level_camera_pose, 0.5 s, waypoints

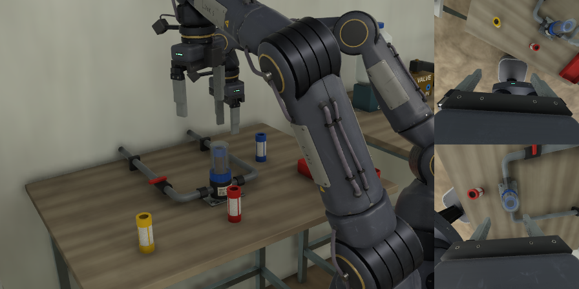R 11 447 1199, 0 100 0, -45 0 89, 72. L -42 295 925, 0 100 0, 59 0 81, 110. Base. Camera 663, -1 39 92, 100 4 0
R503612550500600500455500589072 L489574481500600500559500581110 B500500500

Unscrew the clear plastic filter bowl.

R496618550500600500477500597072
